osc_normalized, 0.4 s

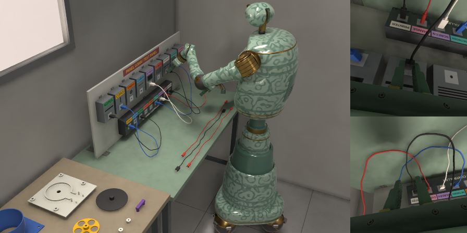R 392 -56 127, 64 -1 -77, 0 100 -1, 28. L 613 -19 260, 64 0 -77, 1 100 0, 17. Base. Camera -442 2050 1290, 38 -77 -51, -90 -44 0

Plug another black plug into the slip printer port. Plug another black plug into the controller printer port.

[0.000, 0.000, 0.000, 0.000, 0.000, 0.000, 0.50, 0.057, 0.000, 0.005, 0.000, 0.000, 0.000, 1.00, 0.000, 0.000, 0.000]
